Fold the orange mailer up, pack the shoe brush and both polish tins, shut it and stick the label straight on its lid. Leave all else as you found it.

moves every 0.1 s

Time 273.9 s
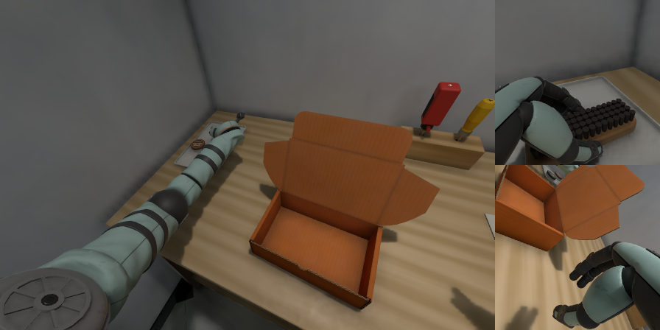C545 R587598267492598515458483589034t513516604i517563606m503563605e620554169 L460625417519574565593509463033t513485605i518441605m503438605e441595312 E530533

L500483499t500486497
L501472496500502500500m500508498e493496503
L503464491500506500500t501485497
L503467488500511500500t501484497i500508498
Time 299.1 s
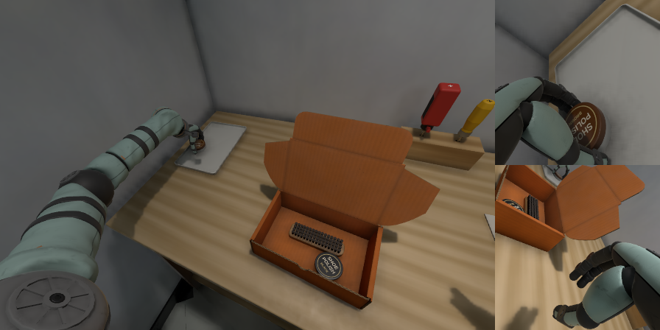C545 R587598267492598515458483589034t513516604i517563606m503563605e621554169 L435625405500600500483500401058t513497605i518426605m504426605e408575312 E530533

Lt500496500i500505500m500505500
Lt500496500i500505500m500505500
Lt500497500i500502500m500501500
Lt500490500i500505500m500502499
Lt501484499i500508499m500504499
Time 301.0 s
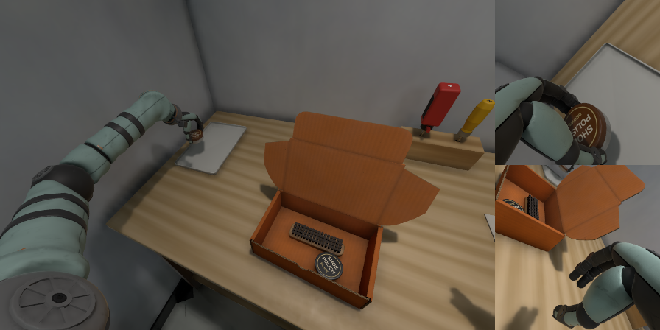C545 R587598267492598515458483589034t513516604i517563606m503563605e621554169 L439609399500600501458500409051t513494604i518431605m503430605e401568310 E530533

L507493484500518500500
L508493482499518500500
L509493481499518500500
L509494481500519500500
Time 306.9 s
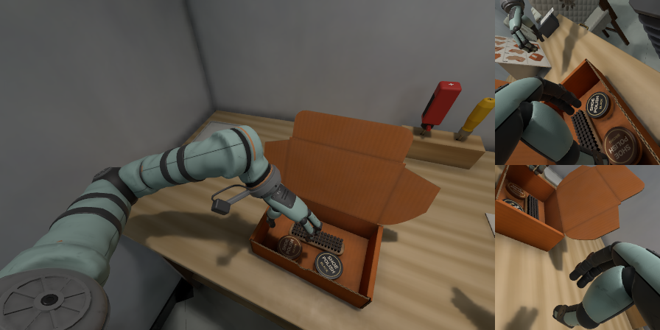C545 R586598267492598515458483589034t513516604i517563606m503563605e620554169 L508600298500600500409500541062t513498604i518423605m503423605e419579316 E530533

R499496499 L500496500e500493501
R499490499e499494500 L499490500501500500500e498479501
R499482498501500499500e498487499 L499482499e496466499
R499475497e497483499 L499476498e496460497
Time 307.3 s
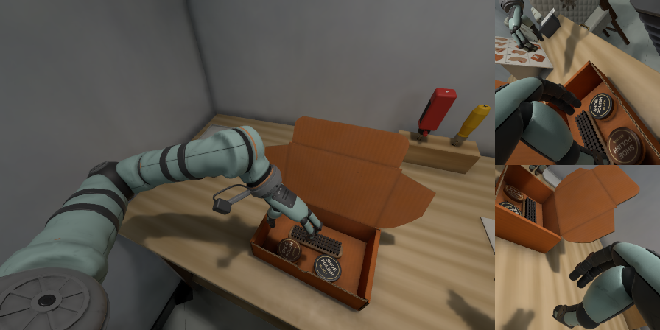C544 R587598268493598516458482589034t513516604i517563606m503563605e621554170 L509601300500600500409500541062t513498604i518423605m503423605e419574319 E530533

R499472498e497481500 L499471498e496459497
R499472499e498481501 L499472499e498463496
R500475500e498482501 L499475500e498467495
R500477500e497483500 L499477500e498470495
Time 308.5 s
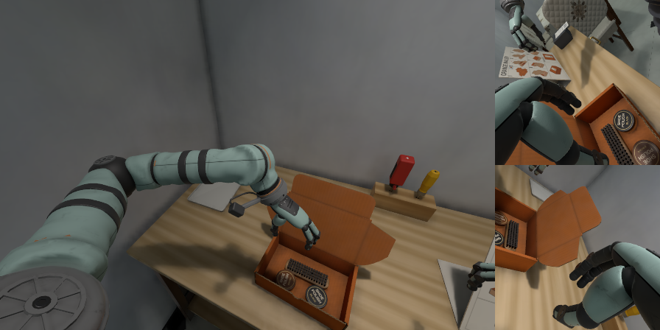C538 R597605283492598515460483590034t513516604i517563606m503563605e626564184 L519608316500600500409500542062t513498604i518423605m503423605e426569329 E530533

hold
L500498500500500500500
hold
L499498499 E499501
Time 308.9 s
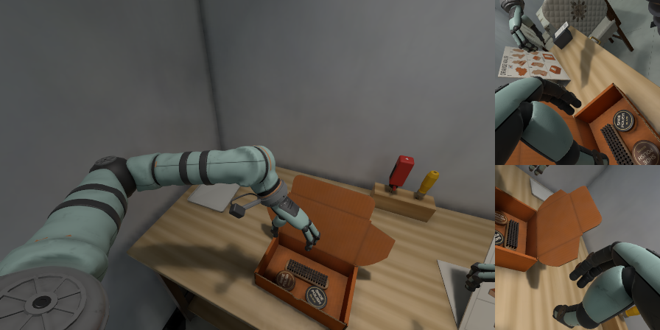C538 R597605283492598515459483590034t513516604i517563606m503563605e625565184 L519608316500600500409500542062t513498604i518423605m503423605e426569329 E530533

E486511
E460531
E434552
E421562
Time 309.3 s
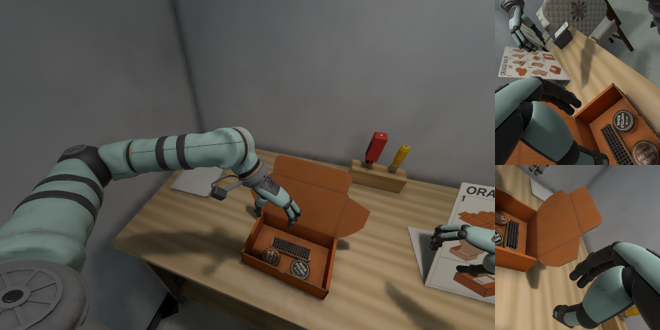C544 R588603296490598514448483583034t513516604i517563606m503563605e630562203 L507605319500600500404500529062t513498604i518423605m503423605e413567320 E522539

E432554
hold
hold
hold
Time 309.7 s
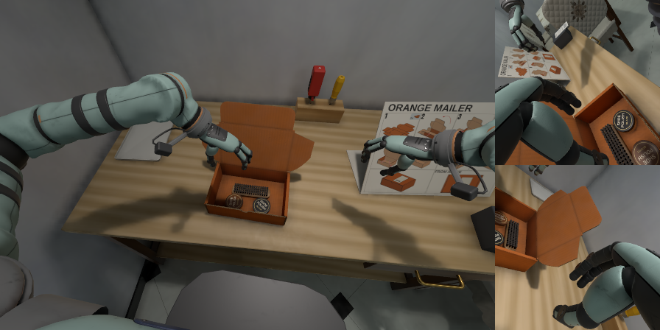C555 R570599317487598512430483569034t513516604i517563606m503563605e632558236 L485601320500600500400500507062t513498604i518423605m503423605e394563300 E509549

hold
hold
hold
hold
R478499504500494500500t500496500i500505500m500505500 L492498511500502498500t500504500i500496500m500496500
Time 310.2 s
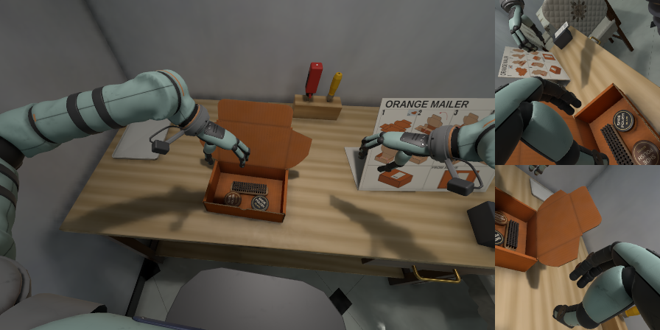C555 R568599318487598512429483568035t513515604i517563606m503563605e632558237 L485601321500600500400500506062t513498604i518423605m503423605e394563299 E509550

R457499510501488499500t500490500i500510500m500511500 L485498522500504496500t500509500i500491500m500491500
R449499515501485499500t500485500i500515500m500515500 L482500527500505496500t500512499i500489499m500488500
R449499517501484499500t500482500i500517500m500517500 L482500528501505496500i500492499
R452500517501483500500t500482499i500517499m500517500 L483499528501506495500
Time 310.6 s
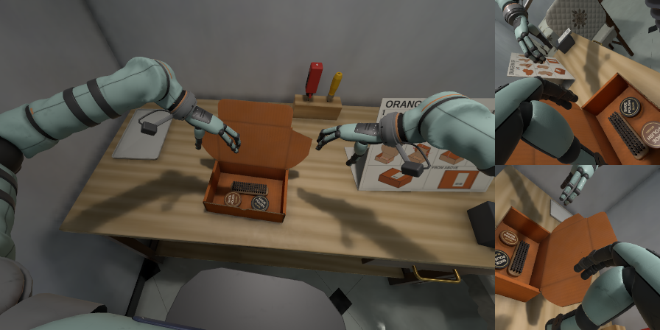C556 R547599325486599509415483549071t513498605i518582606m503581606e624567255 L478601333507600500401507514080t513510603i518411604m503411605e393564297 E509550

R455500518502483500500 L485499527501506495500
R461500519502482500500 L488499527501506495500
R468501519501482499500 L491499528501507495500
R476502519501482499500 L496500528501508495500
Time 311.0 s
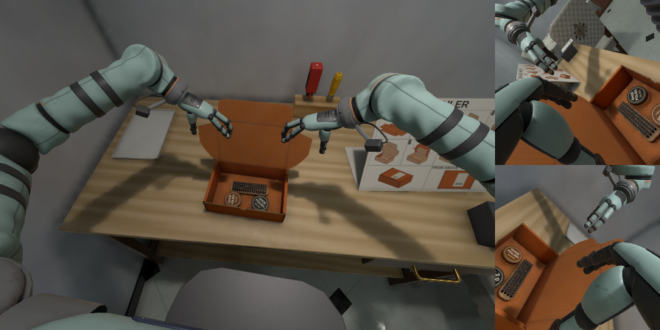C555 R531601334485599506404484524080t513489603i518588605m503589605e611572273 L473602346515599499404515525080t513511603i518411604m503411605e396567300 E509550

R484502520502482500500 L500501525502508496500
R493503520504483501500 L502502520504509497500
R500504520505484501500 L503503516505509497500
R504506523507484501500 L503504515505509497500
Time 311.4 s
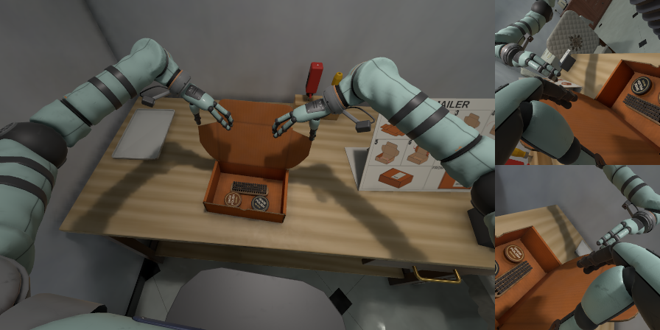C556 R528603343482598507402482497080t513489603i518588605m503589605e599573282 L474604355521598501410519539080t513511603i518411604m503411605e405569304 E509550

R505507524508485502500 L503505513505509498500
R504504515505491501500 L502503508503506499500
R502501504
R501498499501500500500 L500498498501500500500
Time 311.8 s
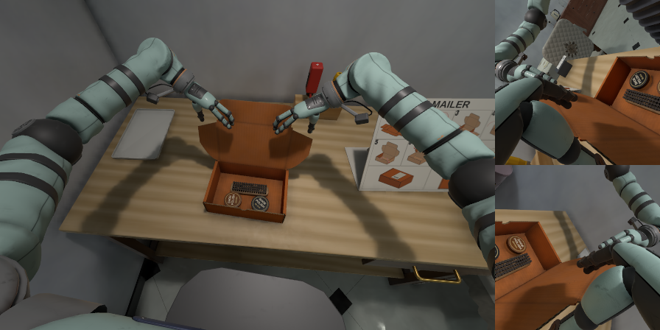C556 R529605349480597510403481485080t513489603i518588605m503589605e592573286 L474605358523597502413519546080t513511603i518411604m503411605e410570307 E509550

hold
hold
hold
hold
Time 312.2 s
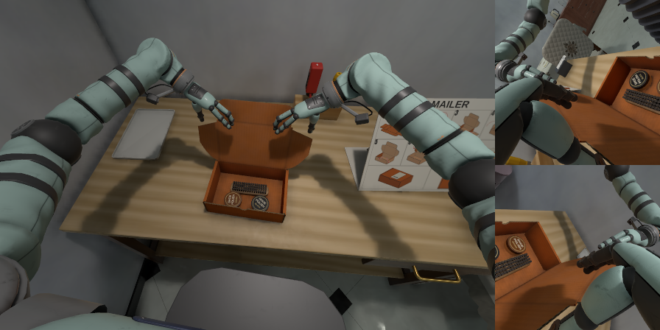C556 R529605349479597510403481485080t513489603i518588605m503589605e592573286 L474605358523597503413519546080t513511603i518411604m503411605e410570307 E509550

R500499500
hold
R500498499
hold
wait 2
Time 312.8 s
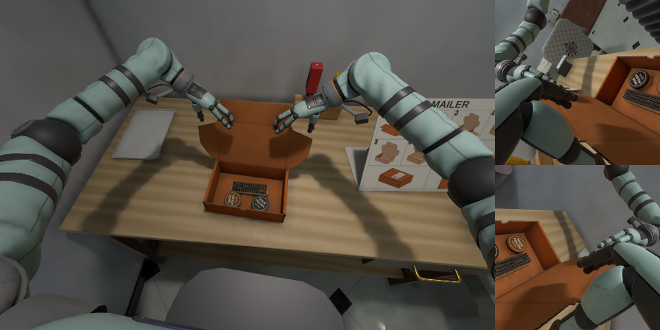C556 R529605349480597510403481485080t513489603i518588605m503589605e592573286 L474605358523597503413519546080t513511603i518411604m503411605e410570307 E509550

R501506502501498499500t500510502i500494501m500495500 L500505503501502501500t500495501i500505501m500506500
R501513505501496499500t500516502i500489501m500489500 L500512506501504501500t500489501i500511501m500511500
R501516502t500515501i500490500m500488500 L499516502501504500500t500487501i500512501m500512500
R502515496500498500500t500511500i500494499m500489500 L498515497t500487500i500512500m500512500
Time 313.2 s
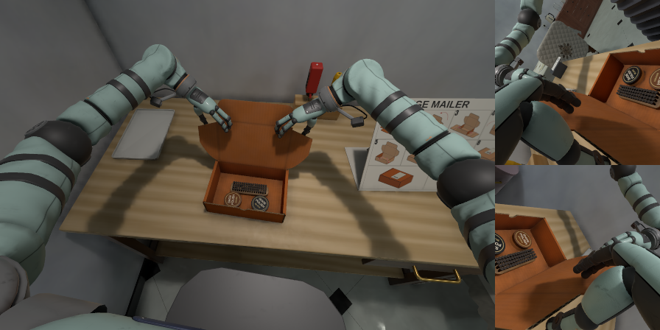C556 R530611350480597510404482481060t513504605i517576606m503578605e589575287 L474611359523597503415518550064t513499605i518423606m503422605e413571307 E509550

R502510493500502501500t500509500i500494499m500488500 L497510494499498499500t500488500i500511500m500512500
R502503492499506502500t500511500i500490500m500488500 L496503494498494498500t500488500i500511500m500512500
R504499493498508503500t500512500i500490500m500488500 L496499494497492498500t501487500i500511500m500512500
R504498494498509504500t501498500i500489500m500488500 L495498494496492498500t501501500i500512500m500512500
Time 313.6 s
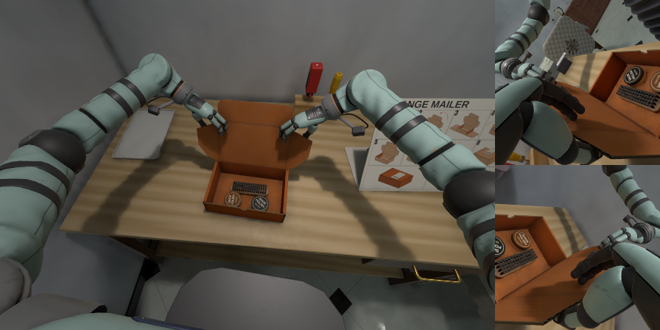C555 R531613348477597510403478489039t510515605i517566606m504568606e593578284 L472613358525597501412522542037t511486604i518437606m504435606e410574305 E509550

R503498495498509504500i500488500m500487500 L496497495497491497500t501504500i500512500m500513500
R502499495497509504500t503500500i500496500m499492499 L498498496497491497500t502497499i500501499m500500499
R502498496497509503500t504511499i500498499m499499498 L498497497497492498500t502487498i500502498m500499498
R502498496498509503500t504520497i500494498m500497498 L499497496497492498500t503480497i500505498m500500498
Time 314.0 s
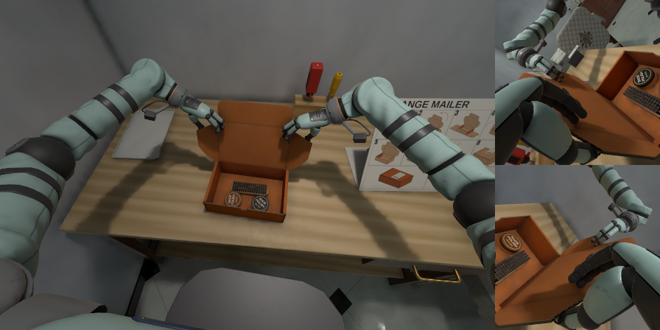C556 R531612347474596509404473502032t510515604i517558605m504563606e597581280 L471612356528596500408527529029t511483603i518443604m504439605e405576302 E509550

R501498496498509503500t504523495i500490497m500494497 L500497496497491498500t503483497i500507498
R500498496498509503500 L500497496497491498500t503484497i499508498m500506499
R499497496498509502500t503515496i500493498m499492498 L501498495498491498500t503486497i499506499m500508499
R498498495498510502500t503513496m499493499 L501498495498491499500t503487497i500505499
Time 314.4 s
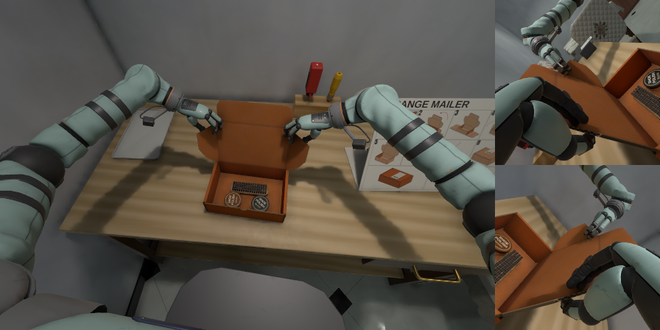C556 R531612345472595510406470516012t511527602i517548602m504557604e600582276 L471612355531595501406530515012t512473603i517452602m504444604e401577298 E509550

R497498495498510502500i500496499m499494499 L501498494497491499500t503487496i500504499m500506499e491499494
R496498495498509502500t503512497m500495500 L502498494497491499500t502488496i500504499m500505499
R496498494498508503500i500497500 L503498493497491498500t502488496m500505499
R494498493499508504500t503512497m500495499 L504498491497492497500i500503500m499505499
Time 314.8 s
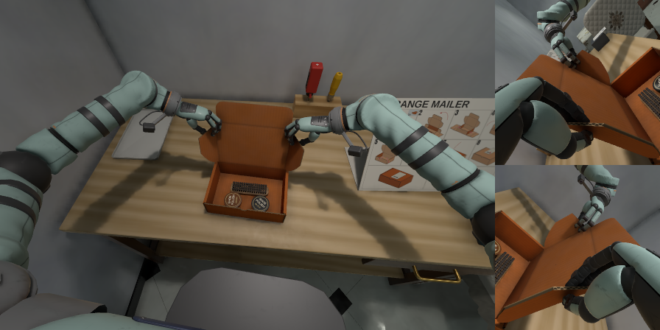C556 R530612343470595511410468529005t511531602i517544602m504554604e603584273 L471612353532595500405532501005t511470602i517457601m504448604e396577295 E509550

R492499492499506505500i500498500m500495499 L506499489497494495500t503489497
R491500491499504506500t502507498i500500501 L507500489497496495500t503491498i500501501
R491500493499499506500t501502500i500502501m500499500 L507500490498501495500t502495499i500499501m500501501
R491500495500495504500t501499501i500503501m500501501 L508500492499505496500t501499500i500498501
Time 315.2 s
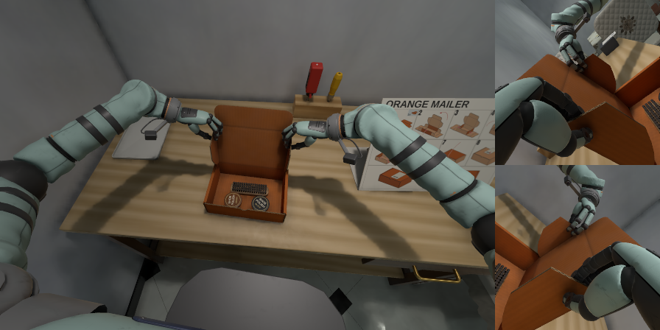C555 R527612341463592511414461532003t512532603i517545603m504550604e604587270 L474612349539592498408539498003t512469602i517456603m503451604e394579292 E509550

R494500497500495502500t501498501i500504501m500502501 L506500496500505497500t501501501i500497501m500499501
R497500498500498501500t501498501m500502501 L503500498t501503501i500497501m500498501
Rt502494502i500507502m500503501 Li500496501
Rt502494501 Lt501504502i501493502m500496501
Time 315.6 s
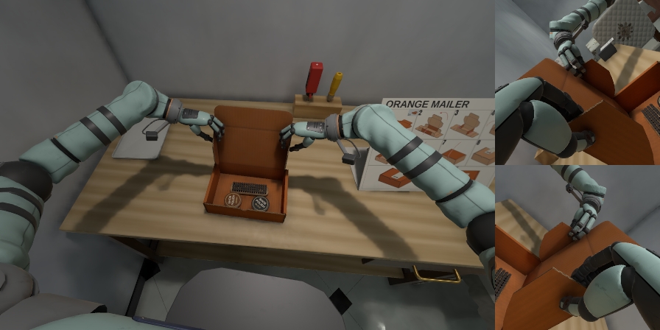C556 R525612340461592510413460530014t512525605i517551605m504553605e603588270 L475612349540591497409540500010t512473604i517452604m503449605e395581292 E509550

Lt501503501
Lt501502501
R500499499t502501500 L500498499i500498500
Rt502502500
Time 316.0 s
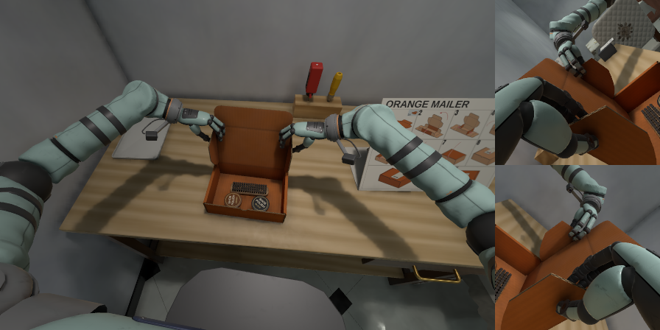C556 R525612340462592510413460530020t512521605i517554606m504554605e603588270 L474612349540591497409540500019t512478605i518447606m503446605e395581292 E509550

Rt502503500 L501499499t501498500
Rt502504500 Lt501497500
Lt501496499
Rt502505499 Lt501495499
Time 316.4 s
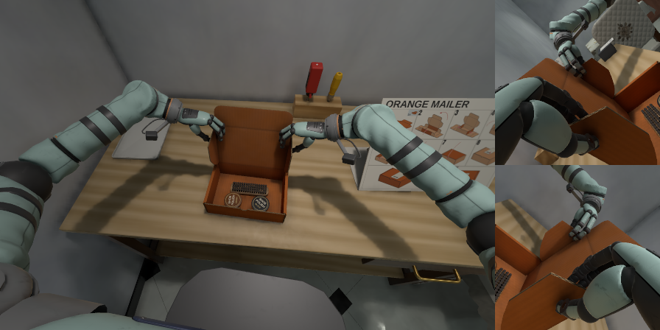C556 R525612340462592510413460530019t513522605i517554606m504554605e603588270 L474612349540591497409540501019t512478605i518446606m503446605e395581293 E509550

Lt501495499
Rt501505499 Lt501495499
Rt501505499 Lt501494499
Rt501505499 L502499498
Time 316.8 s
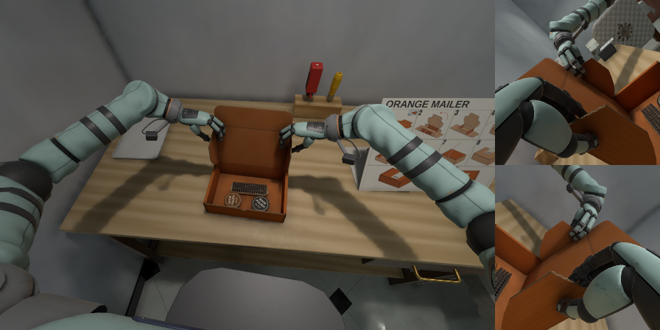C556 R525612340462592510413460530018t513523605i517554606m504554605e603588270 L474612349540591497409540501018t513477605i518446606m503446605e395581292 E509550

R499499498t501506499 L502500497
L502500498t501494498
hold
hold
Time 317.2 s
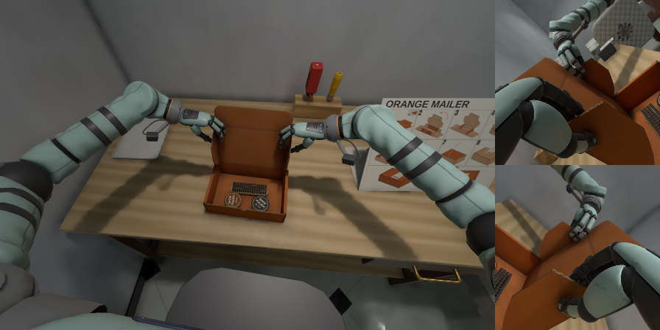C556 R525613340462592510413460530017t513524605i517554606m504554605e603588270 L475613348540591497409540500016t513475604i518446606m503446605e395581292 E509550

Rt501505499 Lt501495499
Rt501503499i500496500m500497500 Lt501499500i500503500m500503500
Rt500502500i500494500m500495500 L502498498t500501500i500506500m500505500
R498499499t500501500i500494500m500495500 L503499498m500505500
R497499499i500493500m500495500 L503499498i500506500m500505500
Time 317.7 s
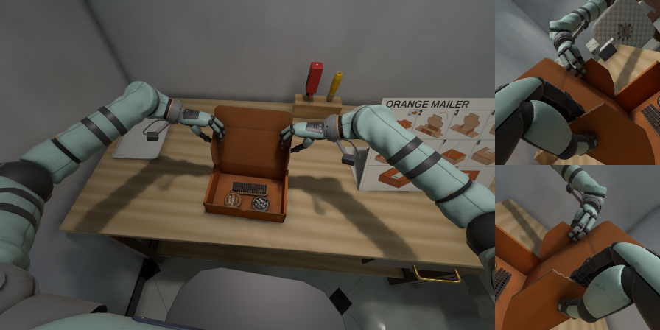C556 R525613340462592510413460530013t512523605i517549606m504549605e603588270 L475613348540591497409540500014t512478604i518451606m503450605e395581292 E509550

R497499499i500493500m500495500 L503499498t501499500i500506500m500505500
Rm500495500 Lt501499500i500506500m500506500
R498499499t501504499 L503500499t501497499i500503499m500501499
R498499499t501509498i500496498m500500499 Lt501492499i499504498m500501499
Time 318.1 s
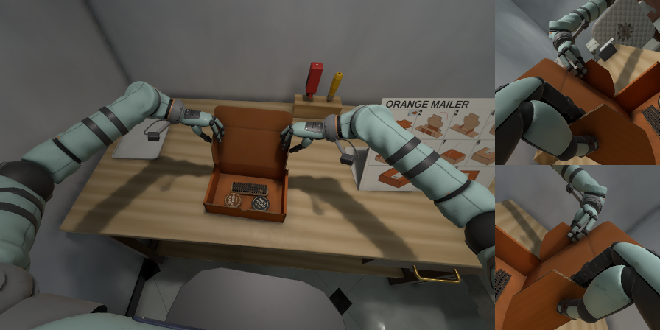C555 R524612340462592510413460530008t512523605i517542606m504544605e602588271 L476613348540591497409540500010t512479604i518457606m503456605e396581293 E509550

Rt502515496i499493497m500499498 L502499498t502485496i499506496m500502498
Rt503521493i499490495m500497497 Lt503479494i499509495m501504497
Rt503520493i499491496 Lt503481494
Rm500497499 Li499507497m500503499
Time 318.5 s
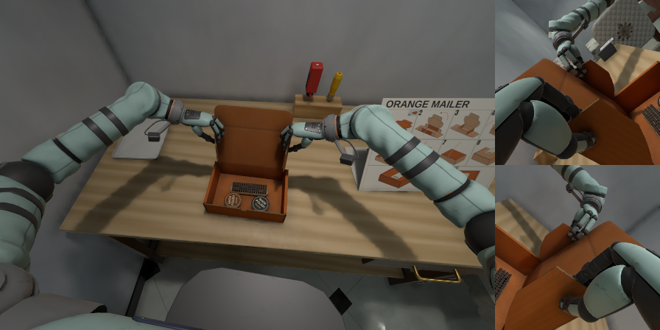C556 R524613340462592510413461530001t512527604i516539604m504542603e602588271 L476613348540591497408540500001t512474604i517461603m504459602e396581292 E509550

R499498499501499501500i500491496 L502498498501500500500
R498498498507498501500 L502499498506500498500t502484495i500508496
R498499497513498502500 L502499497512499495500
R497499496515498502500i502490495 L502499495515500494500
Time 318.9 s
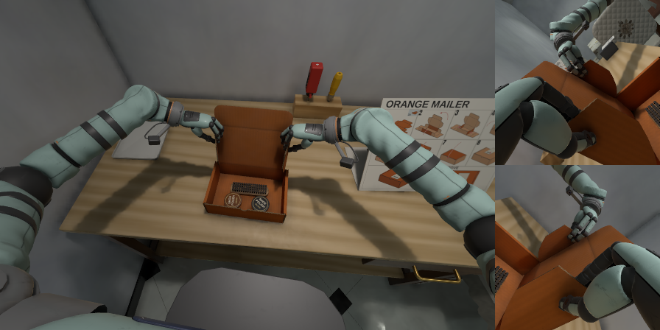C556 R524613340461590518413457524001t512526604i515539604m504540603e602590268 L476613348543590505410543503001t513474604i517461603m504460602e394583290 E509550

R497500495515497502500 L501499494514500494500
R496501489512499502500t500520493 L501501488510499496500i499507497
R495502482507501501500 L501502482506499497500t500483494
R495504479506502501500 L500503478506498497500
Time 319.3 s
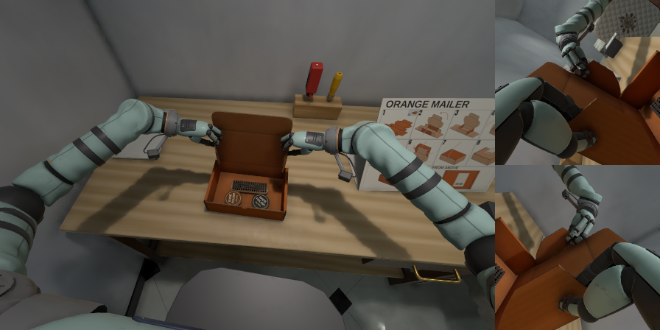C556 R523613336460586532413454517001t512526604i515539604m504540603e604595262 L475613344548586519412547509001t512474604i518461604m504461602e391588282 E509550

R495506478507502501500 L500505477506497497500
R495507478508503501500 L500506478507497497500
R496509479509504502500 L500508478508497497500
R496511480509504502500 L499510480508496496500t504484495i498509496
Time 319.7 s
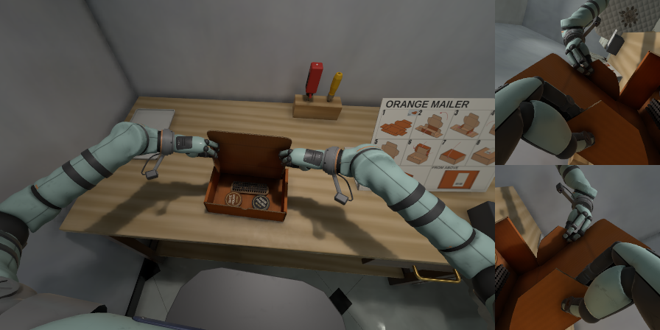C555 R522617328462581544414451516000t509527604i515539604m504540603e605601252 L474616336549581531413549509001t511473603i518460604m503460603e386592271 E509550

R496513481509504501500 L499511481508495496500
R496514482509504501500 L499513482509495497500
R497515483508505501500t507517495m500498499 L499515483508496497500e501516471
R497517484508505501500 L499516484507496497500
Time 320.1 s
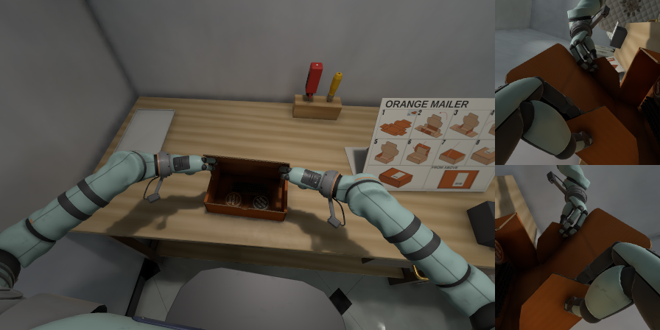C555 R521622322465574557416448516000t506529603i515539604m503541603e603609239 L473622329550574545415552509000t508472603i517461604m504460603e385598258 E509550

R498517486508504501500 L499516487507495497500
R498512491505502501500 L500510493t509486495m500503498
Rt511515495i502489495m501496497
hold
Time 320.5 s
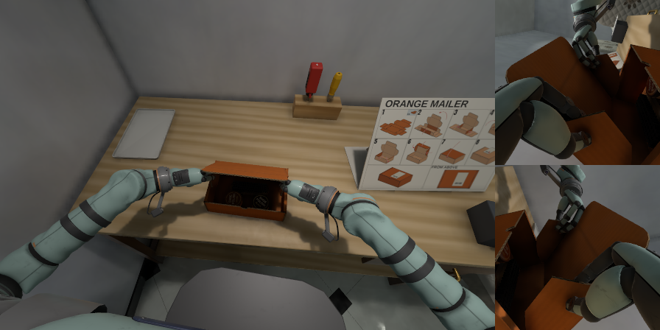C555 R521626319467569564417446515000t505530603i515539604m504542603e601613232 L472626326550569553416553510000t508472603i517461604m504459603e387603251 E509550

hold
R500502499t509511497i501491496m500496498 L501500500
R501502499t503504500i501497499m500499500 Lt510487496i499509495m500502498
R502501499t500499500i500501500m500501500 Lm500503498
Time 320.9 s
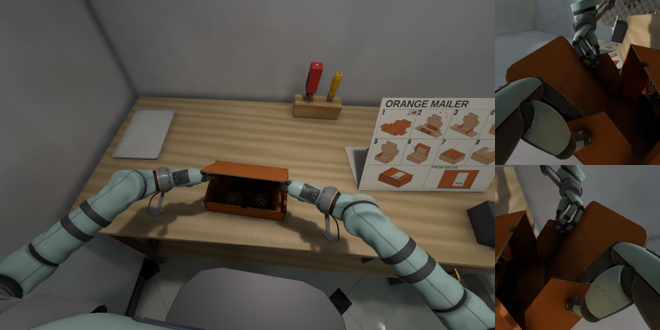C555 R522626318467569564417446515000t505530603i515540604m504543603e601612232 L472626326550569553416553510000t509471603i517461604m504459603e387603250 E509550

R502501499t500499500i500501500m500501500
R502501499500500500500t501498500i499502500m500502500
R503500499t501498500i499503500m500502500 L501500499499500500500m500504497
R503498499t502495500i499509500m500507500
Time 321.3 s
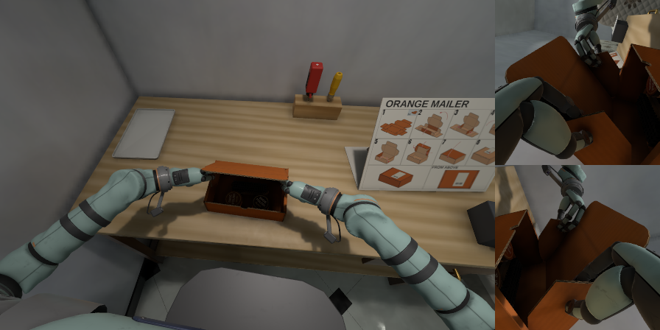C555 R523627318467570564417446515004t505527603i514541604m504545604e602612231 L472626326550569552416553510000t510471603i517461603m504459603e387603250 E509550

R503498499t506488501i499517501m500513501
R503499499t506484501i500520501m499516501
R502499496499499500500t505482501i502520501m499517501
R500502484496497502500t503482501i502521501m500517501 Lt510487496
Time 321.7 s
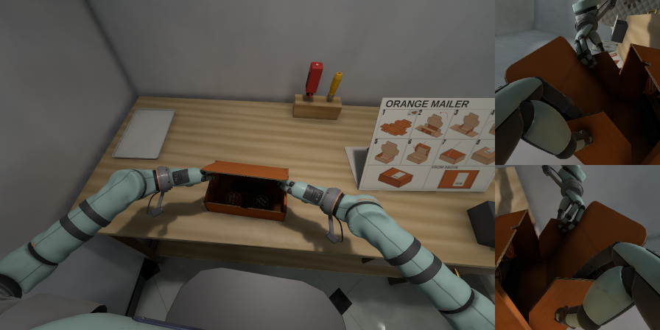C555 R524627317466570563417447515037t511512604i514561605m503562605e604611231 L472626326550569552416553510000t510471603i517461603m503459603e387603250 E509550

R498505472493495504500t502489500i502515500m500514500e512492490
R499504471489493505500t501496500i502509500m500509500e515487495
R504501476487492505500e519482502
R523497486489495504500e525476498
